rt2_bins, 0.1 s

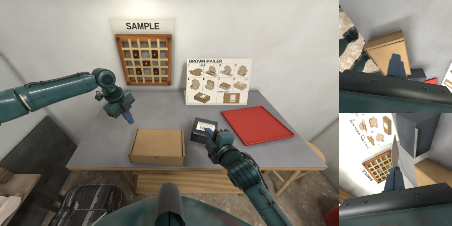R 456 -153 1016, 94 18 -30, -32 11 -94, 0. L 519 170 1013, -1 -25 -97, 85 -50 12, 0. Base. Head 0 42. Camera 113 0 1425, 74 0 -67, 0 -100 0

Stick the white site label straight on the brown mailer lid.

0 127 128 129 128 128 128 255 128 128 128 128 128 128 255 128 128 128 128 128
